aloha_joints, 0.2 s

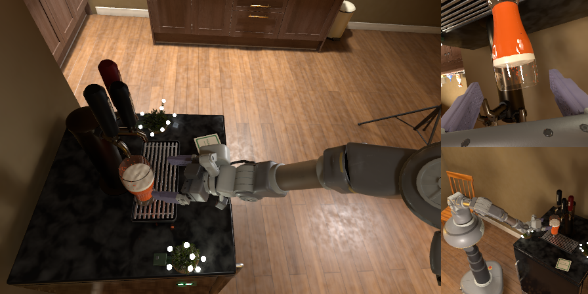R joints 51 67 35 95 -81 -30 15, 667 -132 190, 81 43 -40, -47 88 0, 94. Torso joints 307. Camera 399 29 763, 33 -47 -82, -74 -67 8
[0.895, 1.162, 0.604, 1.665, -1.407, -0.528, 0.261, 1.00, 0.307]

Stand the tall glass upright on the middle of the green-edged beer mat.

[0.860, 1.269, 0.577, 1.592, -1.384, -0.548, 0.197, 1.00, 0.307]
